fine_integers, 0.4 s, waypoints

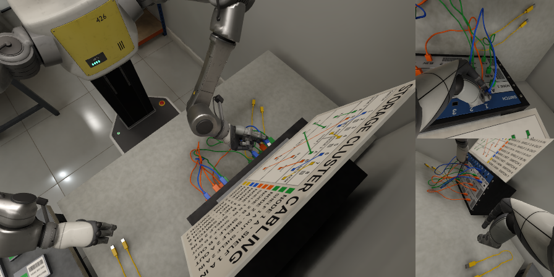R 620 -348 193, 13 21 -97, 66 71 25, 8, tips 16 34 134, 17 68 135, 7 47 80, -11 43 71. L 734 217 259, 73 68 -2, -2 6 100, 0, tips 17 -40 135, 17 -61 136, 7 -49 68, -12 -47 60. Base. Camera 829 -98 941, -29 24 -93, 65 76 -1
62015,-34797,19275,11194,28607,3877,771,1577,3363,13418,1665,6823,13543,677,4687,7979,-1070,4347,7090,73420,21676,25858,7092,17677,16853,0,1681,-4022,13454,1709,-6139,13628,722,-4873,6779,-1162,-4686,6028,0,0,0

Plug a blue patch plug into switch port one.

62096,-34784,19224,11197,28614,3873,809,1502,3273,13415,1697,6880,13587,669,4763,7985,-1068,4361,7028,73604,21815,25731,7105,17585,16954,0,2330,-7370,11905,2459,-2591,11779,709,-4876,6772,-1161,-4683,6036,9,50,2
